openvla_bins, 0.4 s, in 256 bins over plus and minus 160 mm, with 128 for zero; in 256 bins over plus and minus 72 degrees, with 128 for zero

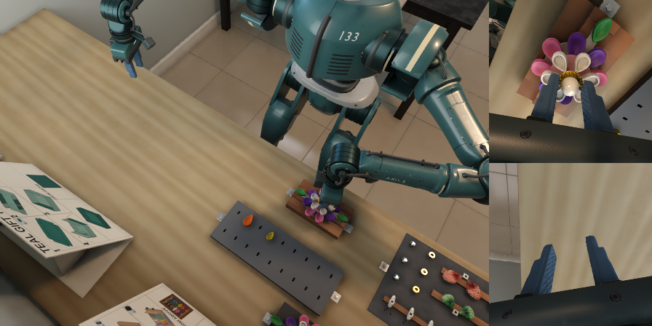R -335 -292 1090, -2 50 87, -24 84 -49, 37. L 218 96 957, -1 50 87, -26 84 -48, 28. Base. Camera 962, 1 -50 -87

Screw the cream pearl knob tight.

128 128 128 128 128 128 86 128 128 128 129 83 50 64 128 128 128
